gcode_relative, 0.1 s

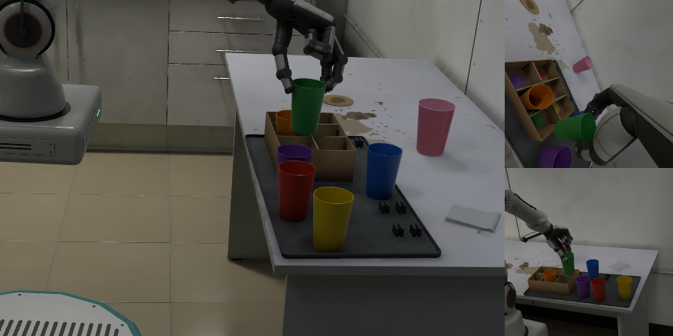R 633 41 223, 13 -42 -90, 93 38 -4, 63, tips 22 24 177, 34 108 178, 8 108 177, -15 61 80, -31 59 73. Camera 452 -1637 739, 4 92 -39, 100 -2 6

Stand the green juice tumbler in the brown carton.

G91 G1 X-2.7 Y9.2 Z-6.6 A-0.1 B-0.7 C-0.3 S48.4
